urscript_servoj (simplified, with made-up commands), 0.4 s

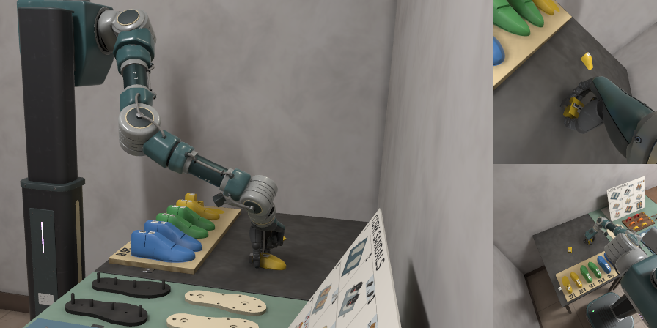R joints -45 17 71 60 91 -70 -100, -62 -568 15, -1 0 -100, 100 -4 -1, 41, tips 15 18 124, 24 72 125, 6 75 125, -10 41 63, -21 39 57. Torso joints 814. Base. Camera -1208 -785 511, 95 22 -21, 23 -97 4
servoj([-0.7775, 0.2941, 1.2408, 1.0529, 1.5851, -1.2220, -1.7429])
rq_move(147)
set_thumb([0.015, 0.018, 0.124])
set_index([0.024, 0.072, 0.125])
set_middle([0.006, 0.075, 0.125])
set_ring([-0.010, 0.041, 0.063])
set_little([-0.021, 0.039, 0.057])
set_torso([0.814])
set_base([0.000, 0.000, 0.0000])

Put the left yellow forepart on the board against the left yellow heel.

servoj([-0.8497, 0.2390, 1.2618, 1.2607, 1.5819, -1.2414, -1.6012])
rq_move(186)
set_thumb([0.018, 0.048, 0.116])
set_index([0.022, 0.058, 0.122])
set_middle([0.006, 0.060, 0.121])
set_ring([-0.010, 0.040, 0.059])
set_little([-0.021, 0.039, 0.054])
set_base([0.000, 0.000, -0.0002])
